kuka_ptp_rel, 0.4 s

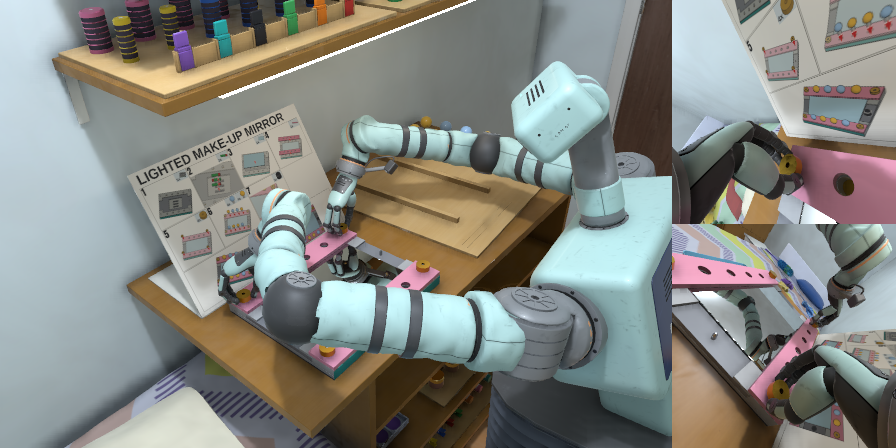R joints 96 35 -50 68 124 -92 -13, 633 -5 48, 0 -1 -100, 2 100 -1, 21, tips 11 23 104, 18 56 105, 3 57 105. L joints 110 67 -86 95 100 -109 138, 653 279 47, 0 1 -100, -65 -76 0, 21, tips 13 -23 104, 18 -57 105, 3 -55 105. Torso joints 95. Base. Camera -12 802 754, 53 -64 -56, -79 -61 -5

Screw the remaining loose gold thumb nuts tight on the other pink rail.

R: PTP_REL {A1 3.30, A2 7.50, A3 -11.62, A4 19.92, A5 -29.96, A6 12.20, A7 58.61}
R: GRIP(5.6)
L: PTP_REL {A1 -10.88, A2 10.67, A3 11.34, A4 5.13, A5 -10.15, A6 32.89, A7 -56.89}
L: GRIP(5.6)
L: SET_thumb({thumb_x -0.4, thumb_y -1.7, thumb_z -0.9})
L: SET_index({index_x -0.4, index_y 1.1, index_z -0.6})
